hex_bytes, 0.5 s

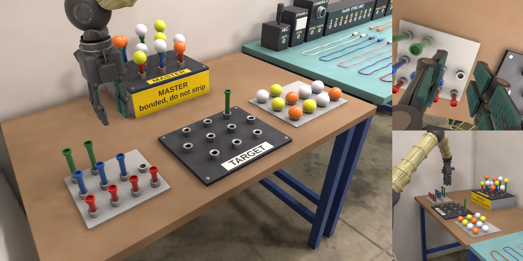R -213 359 623, 1 100 0, 83 0 56, 39. Camera 514, -2 56 83, 100 4 0

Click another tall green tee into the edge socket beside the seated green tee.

8134D1904800800800A6F
